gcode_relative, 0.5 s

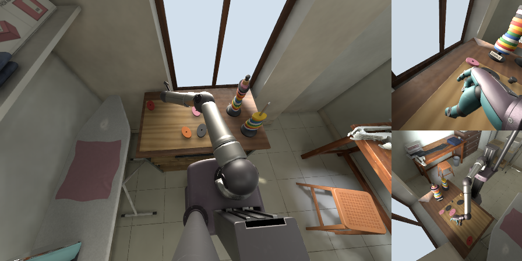R 740 217 876, 41 11 -91, 27 -96 0, 52, tips 15 1 125, 15 92 126, 6 44 75, -10 41 66, -21 39 59. Base. Camera 8 146 1713, 46 -3 -89, -7 -100 0

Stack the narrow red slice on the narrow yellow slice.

G91 G1 X0.0 Y2.0 Z-0.5 A-0.1 B0.0 C0.0 S52.4
M100 (base) 0.0 103.8 0.0
